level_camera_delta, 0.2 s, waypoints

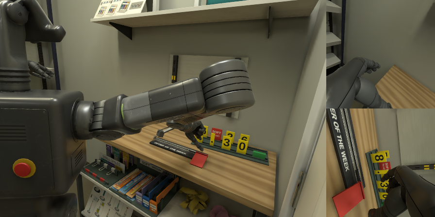R 187 355 714, 63 77 0, 13 -11 99, 49, tips 15 3 125, 15 90 126, 6 44 74, -10 40 66, -21 39 60. L -633 118 989, 78 56 28, 34 -1 -94, 96, tips 15 12 123, 21 -106 124, 4 -106 125, -13 -107 122, -28 -104 102. Base. Camera 1308, 1 27 96, 100 -5 0

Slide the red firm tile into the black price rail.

R497501491499478498501t500500500i500500500m500500500r500500500l501500500 L500500500
